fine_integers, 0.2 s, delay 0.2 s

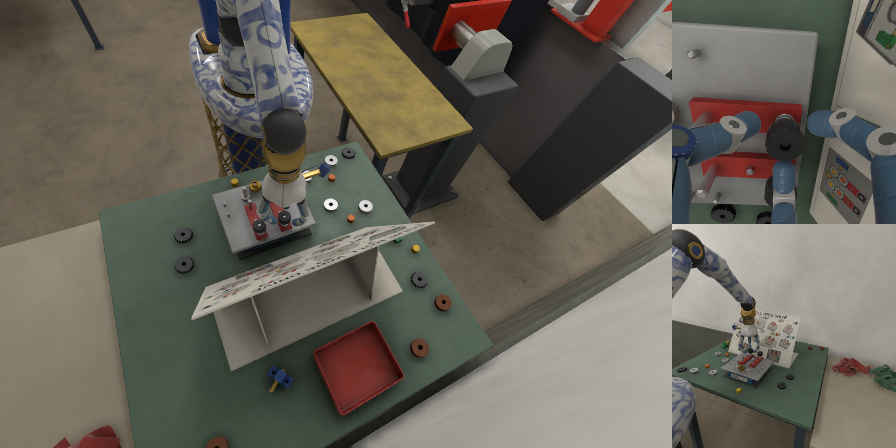R 538 -62 99, 1 -1 -100, 90 -43 1, 40, tips 0 -28 146, 25 14 147, -24 14 146. Base. Camera 914 -191 725, -42 31 -85, 42 90 12
53795,-6160,9943,26435,16727,-20,3996,0,-2787,14619,2463,1400,14660,-2396,1399,14633,0,0,0

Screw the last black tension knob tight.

53790,-6199,9931,16574,26538,-148,3984,0,-2795,14600,2477,1425,14656,-2360,1392,14640,0,4,-3
